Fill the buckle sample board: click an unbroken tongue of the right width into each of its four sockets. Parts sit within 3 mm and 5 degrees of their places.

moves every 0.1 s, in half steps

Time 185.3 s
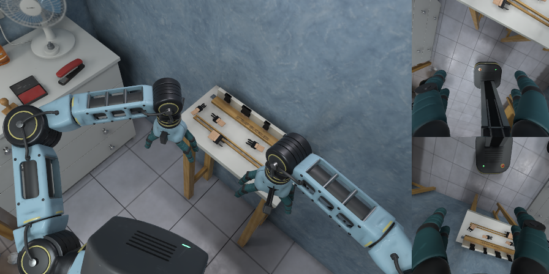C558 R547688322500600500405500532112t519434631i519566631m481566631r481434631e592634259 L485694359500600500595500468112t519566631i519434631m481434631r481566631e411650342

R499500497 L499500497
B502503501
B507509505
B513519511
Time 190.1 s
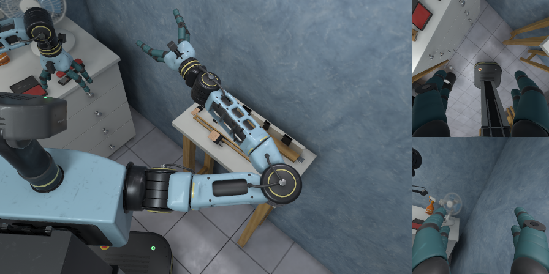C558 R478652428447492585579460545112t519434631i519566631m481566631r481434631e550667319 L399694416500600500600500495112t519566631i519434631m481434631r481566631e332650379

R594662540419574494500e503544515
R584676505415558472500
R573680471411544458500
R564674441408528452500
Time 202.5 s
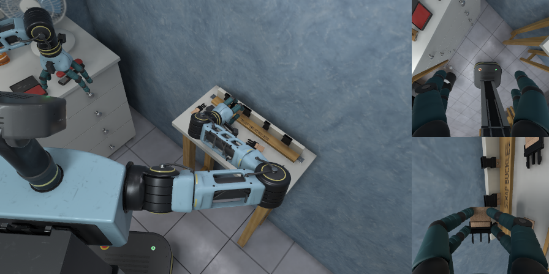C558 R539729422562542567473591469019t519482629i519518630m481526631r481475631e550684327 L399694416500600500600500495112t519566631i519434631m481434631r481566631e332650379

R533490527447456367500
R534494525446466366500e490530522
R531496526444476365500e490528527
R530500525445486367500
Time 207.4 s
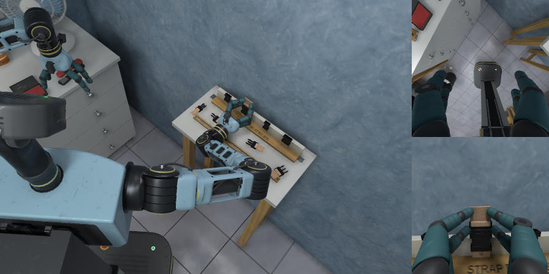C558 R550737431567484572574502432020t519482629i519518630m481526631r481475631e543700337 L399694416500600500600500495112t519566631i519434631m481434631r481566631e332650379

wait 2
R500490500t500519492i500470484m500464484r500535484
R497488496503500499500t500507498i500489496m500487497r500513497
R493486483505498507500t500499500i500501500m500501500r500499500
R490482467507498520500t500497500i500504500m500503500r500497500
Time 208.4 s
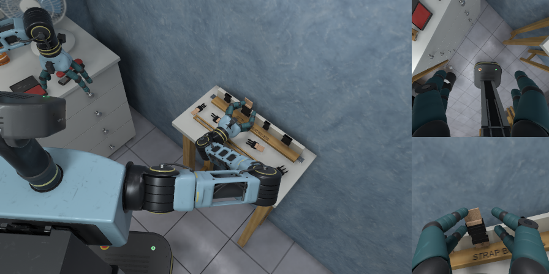C558 R550734422568500574570532436043t519470630i519529630m481535631r481466631e548691329 L399694415500600500600500495112t519566631i519434631m481434631r481566631e332650379

R526492423531516631500t500495501
R531494421532526634500
R533494422530538633500
R538496423527548631500i500501500e490396410
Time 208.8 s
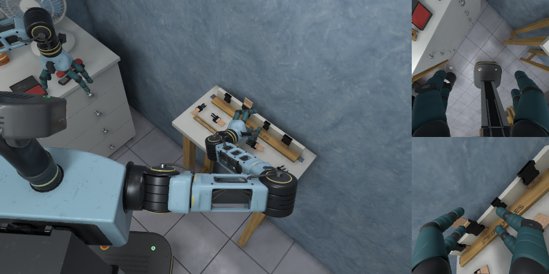C558 R555734411563534570523577441053t519465631i519534631m481535631r481465631e551673316 L399694416500600500600500495112t519566631i519434631m481434631r481566631e332650380

R539498424521558628500e482410413
R543500425518568626500
R544502428515576620500
R544502431510586615500
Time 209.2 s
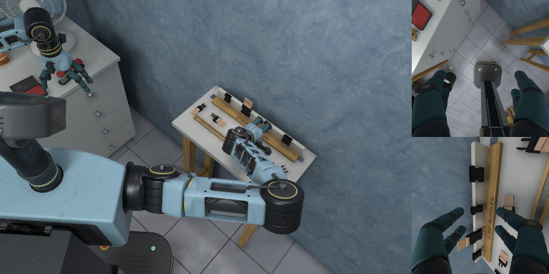C558 R562736399550566556452575454054t519465631i519535631m481535631r481465631e548660304 L399694415500600500600500495112t519566631i519434631m481434631r481566631e332650380

R547504435503594607500
R548504437497600601500
R547506439490606593500e502506501
R546510441484610587500e509522512
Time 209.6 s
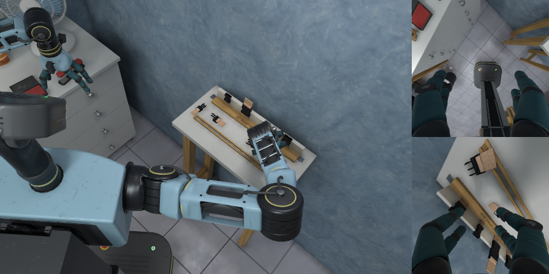C558 R569737388530589535406534495054t519465631i519535631m481535631r481465631e546656300 L399694416500600500600500495112t519566631i519434631m481434631r481566631e332650380

R545514443478614579500
R543518446470616572500
R541522450462618561500
R537524457455612553500
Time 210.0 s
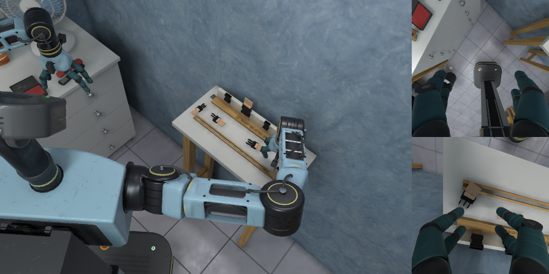C558 R576740379506599511414500551054t519465631i519535631m481535631r481465631e548661305 L399694415500600500600500495112t519566631i519434631m481434631r481566631e332650380

R528526465456598540500
R520526472461578529500
R510522482473552517500
R504516489
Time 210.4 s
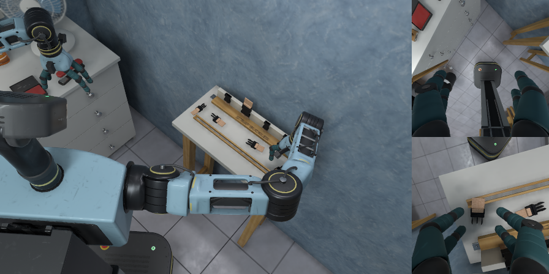C558 R580744374487599491446500584054t519465631i519535631m481535631r481465631e551669314 L399694416500600500600500495112t519566631i519434631m481434631r481566631e332650379

R501510494492512502500
hold
hold
hold
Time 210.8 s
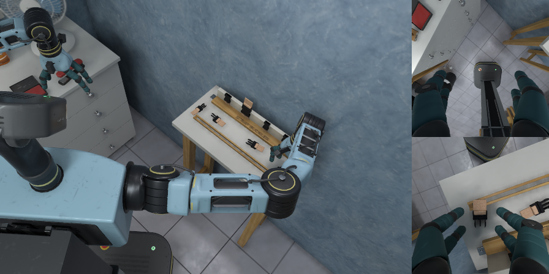C558 R580746374485598489451502587054t519465631i519535631m481535631r481465631e551671316 L399694416500600500600500495112t519566631i519434631m481434631r481566631e332650379

hold
R492518493t500503500i500496500m500496500r500504500
R488536489500498500500t500508499i500489499m500489499r500511499
R489550487t500503500i500495500m500495500r500505500
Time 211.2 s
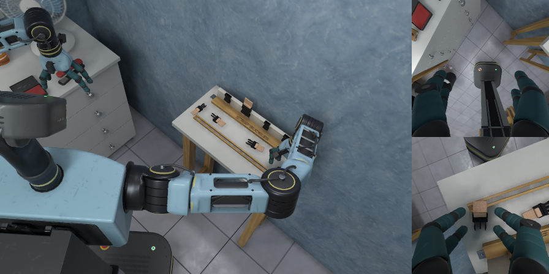C558 R579749373485598488451503587044t519470631i519530631m481530631r481470631e551671316 L399694416500600500600500495112t519566631i519434631m481434631r481566631e332650379

R490550490t500499500i500501500m500501500r500499500
R493540492
R494528494
R496518495500500500500
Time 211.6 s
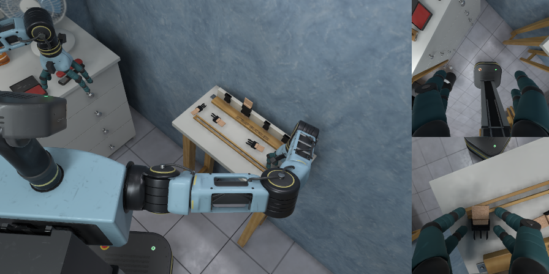C558 R579755372485598488450503587048t519467631i519532631m481532631r481468631e551672317 L399694416500600500600500495112t519566631i519434631m481434631r481566631e332650379

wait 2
R498500499
hold
Ri500501500
Rm500501500
hold
Rt500505500i500496501m500495500r500505500
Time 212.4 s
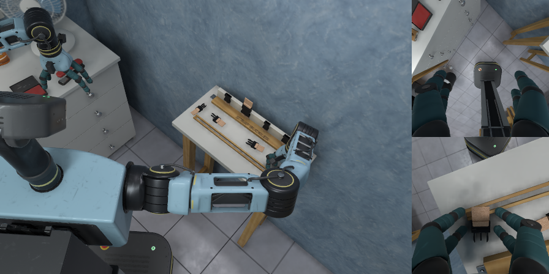C558 R579756372484598488450502587049t519467631i519532631m481532631r481468631e551673317 L399694416500600500600500495112t519566631i519434631m481434631r481566631e332650380

hold
Rt500505500i500495500r500505500
Rt500505500i500495500m500495500r500505500
Rt500505500i500495500m500495500r500505500
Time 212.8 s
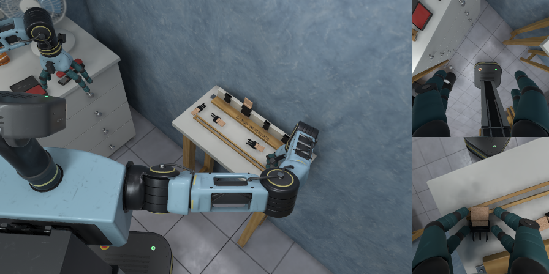C558 R578756372484598488450502587040t519474631i519530631m481527631r481473631e551673317 L399694416500600500600500495112t519566631i519434631m481434631r481566631e332650379

Rt500505500i500495500m500495500r500505500
Rt500505500i500495500m500495500r500505500
Rt500505500i500494500m500499500r500499500
Rt500505500r500499500
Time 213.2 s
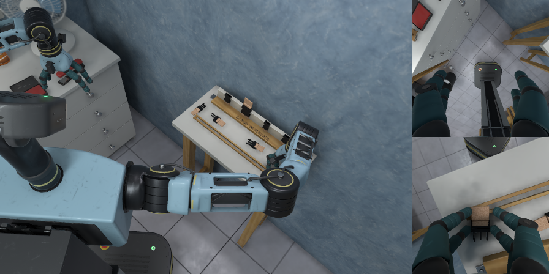C558 R578756372484598489450502587033t519479631i519528631m481525632r481475631e551673317 L399694416500600500600500495112t519566631i519434631m481434631r481566631e332650379

Rt500505500i500499500
Rt500510496i500482495m500481494r500519494
Rt500520490i500466485m500465483r500536484
Rt500526484i500455474m500455472r500546472
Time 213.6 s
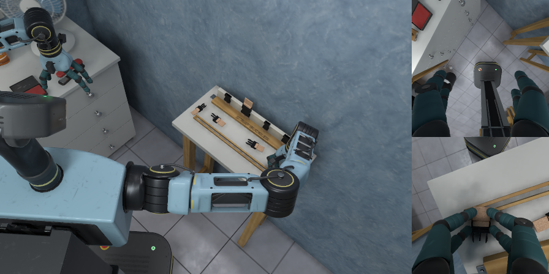C558 R579756372484598488450502587015t519487629i519518629m481523631r481477631e551673317 L399694416500600500600500495112t519566631i519434631m481434631r481566631e332650380

Rt500522487i500465478m500455472r500544473
Ri500465479
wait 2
R498480499504494497500
R499462502507484495500
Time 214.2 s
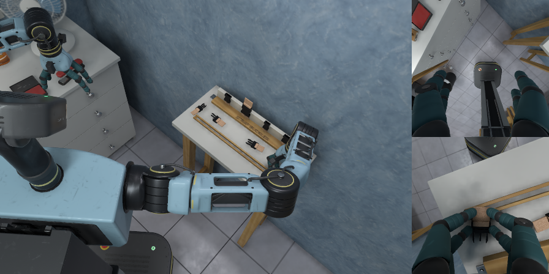C558 R579756372485598489449502586015t519487628i519518629m481523631r481478631e551673317 L399694416500600500600500495112t519566631i519434631m481434631r481566631e332650379

R499442506520460488500
R499434511532432479500
R499432518542406468500
R500434521545390456500
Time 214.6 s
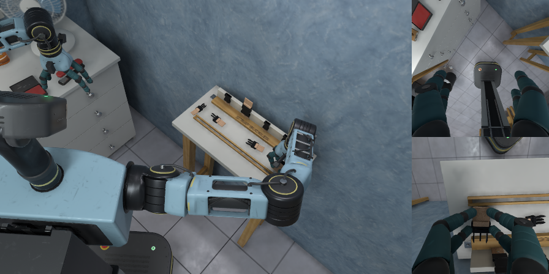C558 R579746375499600502422498562015t519487628i519518629m481523631r481478631e550665310 L399694416500600500600500495112t519566631i519434631m481434631r481566631e332650379

R501440523540382447500e475446425
R502448526536380438500e472454430
R503454529529380429500
R503460529522384421500
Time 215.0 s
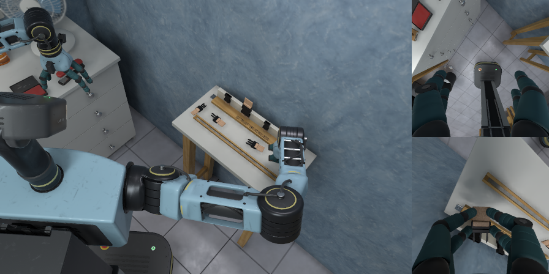C558 R581738379523593528403522505014t519487628i519517629m481523631r481478631e546656299 L399694416500600500600500495112t519566631i519434631m481434631r481566631e332650380

R502462530514388412500
R500466530506394405500e483480473
R499470531500400400500e491502475
R501474532495406392500e498530470
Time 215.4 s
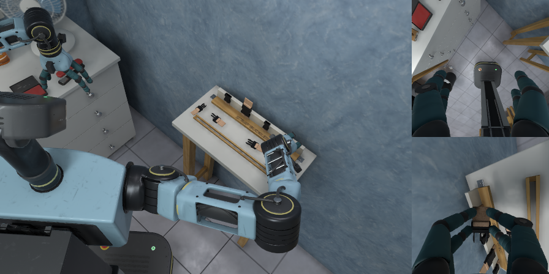C558 R582733385544575550437565457014t519487628i519517629m481523631r481478631e542652293 L399694416500600500600500495112t519566631i519434631m481434631r481566631e332650380

R503478531490416385500
R505480532485424380500
R504482534482434374500
R503484536478444369500
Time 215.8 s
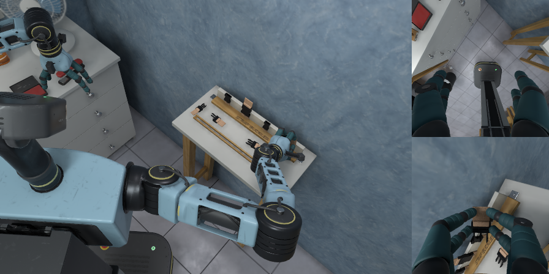C558 R584730390559547566508577437014t519486628i519517629m481523631r481478631e543659291 L399694415500600500600500495112t519566631i519434631m481434631r481566631e332650380

R505488537475454366500e528550549
R506490535473464365500e530550562
R507496533471476366500
R506500531472486371500
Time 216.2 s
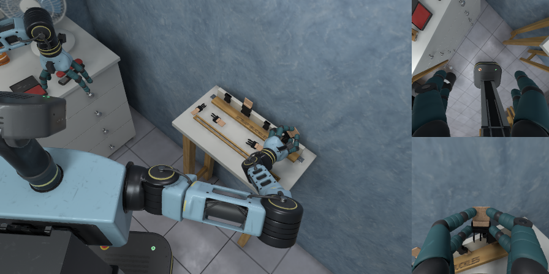C558 R586728396566513574565539435014t519486628i519517629m481523631r481478631e547666299 L399694416500600500600500495112t519566631i519434631m481434631r481566631e332650380

R504506525475496386500
R501510519481502410500
R500510512488504439500
R500508504
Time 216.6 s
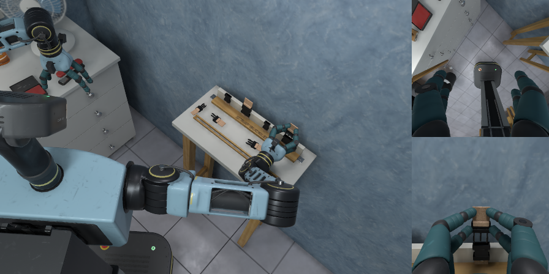C558 R586729399566489574574498433014t519486628i519517629m481523631r481478631e550674311 L399694416500600500600500495112t519566631i519434631m481434631r481566631e332650380

R499504502497502485500
hold
R498500499
hold
hold
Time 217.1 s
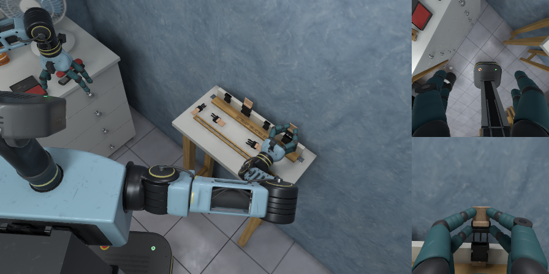C558 R586730399566487574574494433014t519486628i519517629m481523631r481478631e551675313 L399694416500600500600500495112t519566631i519434631m481434631r481566631e332650379

hold
R499498497
R501502498504500502500
R501504498505498503500
R499506497
R495506493
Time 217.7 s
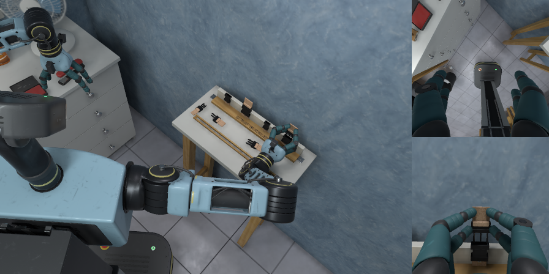C558 R587731399566486574574496433014t519486628i519517629m481523631r481478631e551676314 L399694416500600500600500495112t519566631i519434631m481434631r481566631e332650380

R493506492502500501500
R494508494
R498506499
R503504504
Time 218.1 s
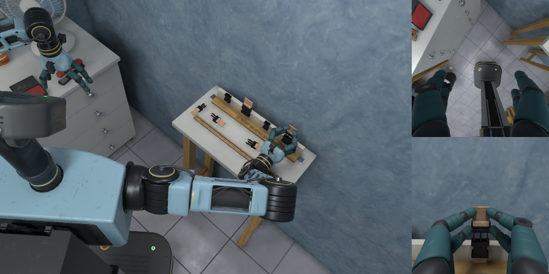C558 R586732399566486574574497433014t519486628i519517629m481523631r481478631e551677314 L399694416500600500600500495112t519566631i519434631m481434631r481566631e332650380

R504504505
R506504506
R504506505
R502508501
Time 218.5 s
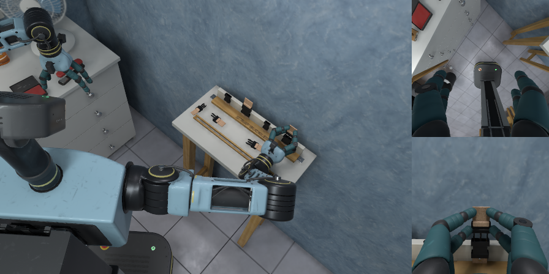C558 R587732399566486574574497433014t519486628i519517629m481523631r481478631e551677315 L399694415500600500600500495112t519566631i519434631m481434631r481566631e332650380

R498512499
R497514496
R497514496
R497512496
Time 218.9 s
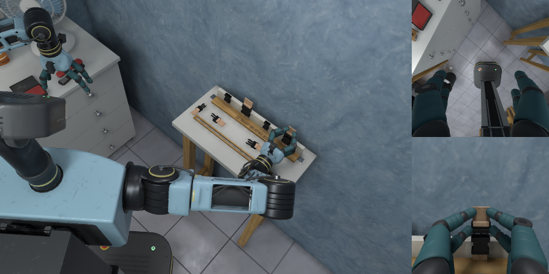C558 R587735399566487574574497433014t519486628i519517629m481523631r481478631e551678316 L399694416500600500600500495112t519566631i519434631m481434631r481566631e332650380

R497512496
R499512497
R498514499
R498514499
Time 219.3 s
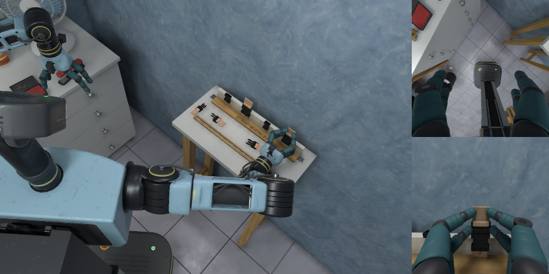C558 R587736399566486574574497433014t519486628i519517629m481523631r481478631e551679318 L399694416500600500600500495112t519566631i519434631m481434631r481566631e332650380

R499518497
R499522497
R499526497
R499528497
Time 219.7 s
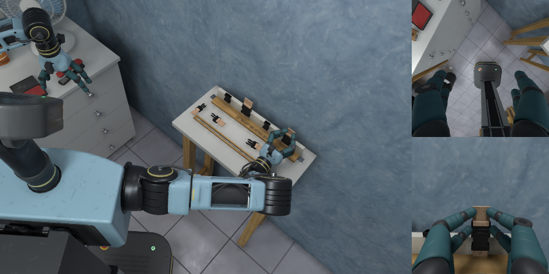C558 R587737399566484573574497433014t520486628i519517629m481523631r481478631e551681319 L398694415500600500600500495112t519566631i519434631m481434631r481566631e332650380

R499532497495500504500
R504502500500500500500
R504502500
hold
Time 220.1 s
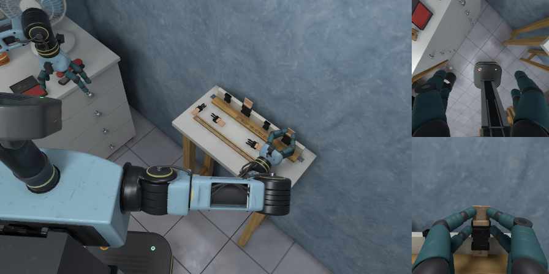C558 R587737399566484573574497432014t520486628i519517629m481523631r481478631e550681319 L398694415501600500600499495112t519566631i519434631m481434631r481566631e332650380

hold
hold
hold
R503496499
R503490499
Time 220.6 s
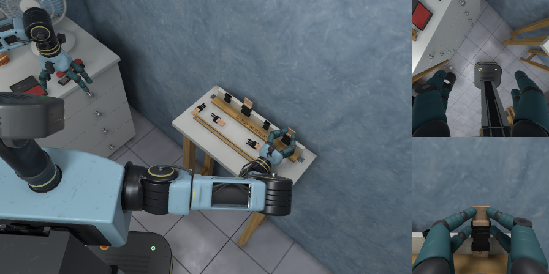C558 R587737399566484573574497433014t520486628i519517629m481523631r481478630e551680319 L398694415500600500600500495112t519566631i519434631m481434631r481566631e332650380

hold
R503490499
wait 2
R501490498t500518491i500473485m500464482r500534482
R497490496501500498500t500506497i500490496m500487496r500513496
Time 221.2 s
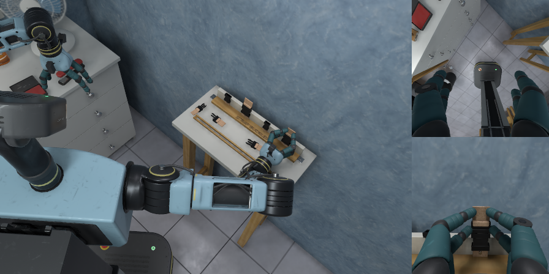C558 R587737399566485574574497433014t519486629i519517629m481523631r481478631e551680318 L399694416500600500600500495112t519566631i519434631m481434631r481566631e332650379

R486486492503500504500t500499500i500501500m500501500r500499500
R470482488505498516500t500497500i500503500m500503500r500497500
R447482492510498540500t500494500i500506500m500505500r500495500
R428484499516496568500t500485502i500513501m500509499r500489500
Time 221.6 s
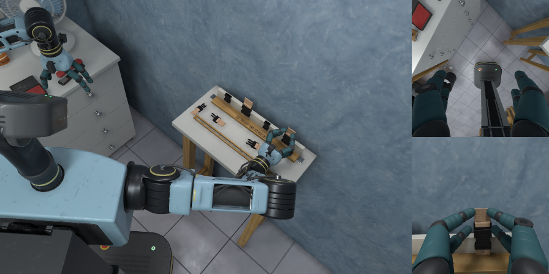C558 R585735398567487573574501433017t519485628i519518629m481527631r481476631e551677315 L399694416500600500600500495112t519566631i519434631m481434631r481566631e332650379

R413488514520498593500t500486502m500507499r500493500
R403488527523504608500t500489502i500509501m500503500
R399492536524510615500i500505501
R396492541523518617500i500503501
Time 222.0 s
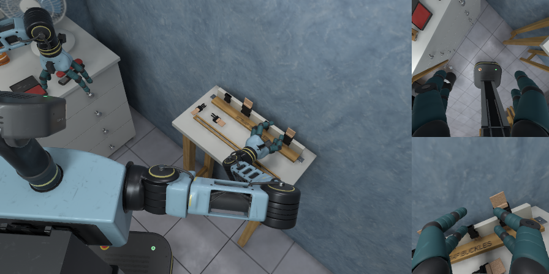C558 R570734401567516572559548435044t519469631i519530630m481533631r481469631e550672309 L399694416500600500600500495112t519566631i519434631m481434631r481566631e332650380

R395494546523528617500t500499500
R395494550519536615500
R398498554517544612500
R397500555513550610500
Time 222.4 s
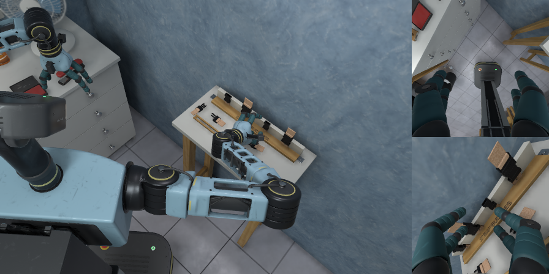C558 R555734409559548565506578437047t519468631i519532631m481532631r481468631e550673311 L399694416500600500600500495112t519566631i519434631m481434631r481566631e332650380

R401502556511560606500
R400502557505566603500
R402504558501574598500
R402504558497580594500e484522612
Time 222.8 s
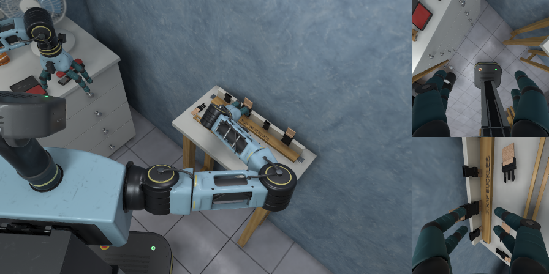C558 R540736418544574550444567450047t519468631i519532631m481532631r481468631e550677324 L399694416500600500600500495112t519566631i519434631m481434631r481566631e332650380

R404506559492586587500e474518618
R407508558487590582500e464512624
R408510559481594576500e455516621
R411512559476598569500e446520616
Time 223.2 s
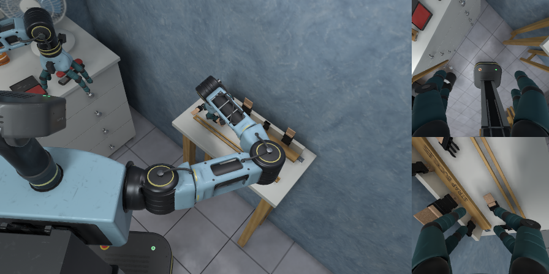C558 R525738427524592529406530486047t519468631i519532631m481532631r481468631e546680343 L399694416500600500600500495112t519566631i519434631m481434631r481566631e332650379

R414512558470602563500e433522618
R417518557465604556500e423526613
R423522554460602549500e412522611
R430524549457598541500
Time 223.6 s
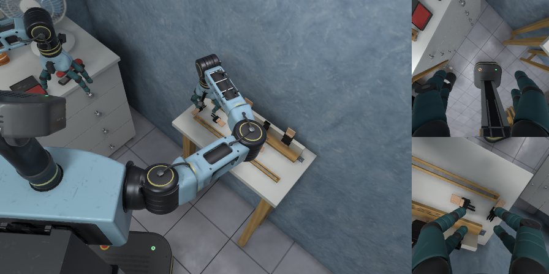C558 R512741436502600504407500537047t519468631i519532631m481532631r481468631e535683361 L399694416500600500600500495112t519566631i519434631m481434631r481566631e332650379

R446524537460584531500
R461524526465568522500
R476520514476546514500
R487516507
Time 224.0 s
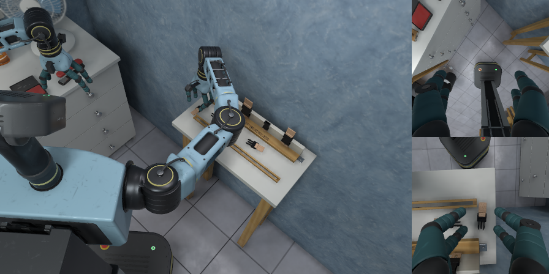C558 R504745441485598486430499571047t519468631i519532631m481532631r481468631e523686372 L399694416500600500600500495112t519566631i519434631m481434631r481566631e332650379

hold
hold
R499500497
hold
hold
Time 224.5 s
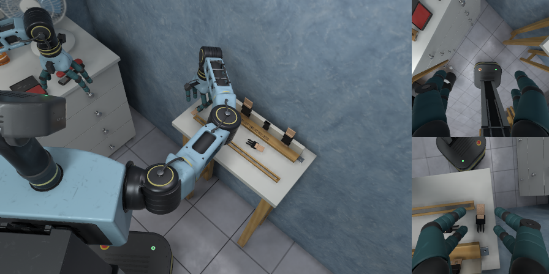C558 R504746442483597485433500575047t519468631i519532631m481532631r481468631e521686373 L399694416500600500600500495112t519566631i519434631m481434631r481566631e332650379

hold
R497518496t500505500i500496500m500495500r500505500
R496534495498500499500t500507499i500489498m500488498r500511498
R497548496t500504500i500496500m500496500r500504500
R499548497t500509498i500486497m500486497r500513497
